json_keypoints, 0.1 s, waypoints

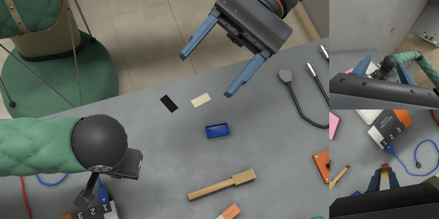R 674 269 101, -1 1 -100, -37 -93 0, 22. L 628 444 392, 63 -77 -9, -74 -63 23, 72. Camera 861 334 856, -37 7 -93, 19 98 0
{"right": {"points": [676.0, 267.8, 220.9, 682.1, 288.2, 101.0, 666.7, 249.7, 100.8]}, "left": {"points": [552.8, 537.0, 403.2, 594.2, 415.3, 402.8, 662.5, 473.7, 381.3]}}

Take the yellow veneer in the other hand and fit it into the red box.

{"right": {"points": [674.5, 268.2, 209.5, 681.0, 287.2, 89.6, 666.5, 250.9, 89.4]}, "left": {"points": [552.8, 536.9, 404.9, 593.6, 414.9, 403.1, 662.1, 473.3, 381.8]}}
